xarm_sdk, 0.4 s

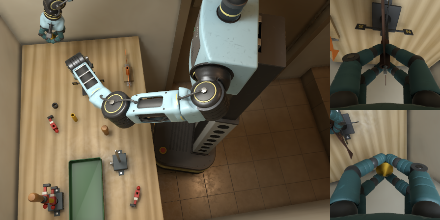R 672 -67 312, 28 8 -96, 95 12 29, 0, tips 20 -5 129, 19 7 130, -19 8 130, -19 -8 130. L 555 -5 158, 13 -32 -94, 92 38 0, 0, tips 19 6 131, 19 -7 130, -19 -6 131, -19 7 131. Base. Camera 208 555 1300, -2 -36 -93, -99 -13 8
right.set_servo_cartesian([671.9, -66.5, 312.1, 163.3, -2.7, 98.1])
right.set_gripper_position(0)
right.move_thumb(19.7, -5.4, 129.3)
right.move_index(18.6, 7.3, 130.3)
right.move_middle(-18.6, 7.5, 129.7)
right.move_ring(-18.6, -8.0, 130.2)
left.set_servo_cartesian([555.0, -5.3, 157.7, -180.0, 20.2, 112.7])
left.set_gripper_position(0)
left.move_thumb(18.6, 5.7, 130.6)
left.move_index(18.6, -7.1, 130.2)
left.move_middle(-18.6, -6.1, 130.5)
left.move_ring(-18.6, 6.8, 130.8)
base.move(0.0, 0.0, 0.0)

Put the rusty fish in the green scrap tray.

right.set_servo_cartesian([671.4, -66.4, 312.9, 163.2, -2.7, 98.1])
right.set_gripper_position(4)
right.move_thumb(18.7, 3.1, 125.3)
right.move_index(18.6, -10.1, 121.1)
right.move_middle(-18.6, -7.4, 122.4)
right.move_ring(-18.6, 10.2, 120.8)
left.set_servo_cartesian([554.8, -5.1, 168.7, -180.0, 20.2, 112.7])
left.move_thumb(18.6, -13.5, 119.2)
left.move_index(18.6, 22.0, 111.9)
left.move_middle(-18.6, 22.1, 112.1)
left.move_ring(-18.6, -22.4, 111.3)
base.move(-0.1, -0.1, 0.0)
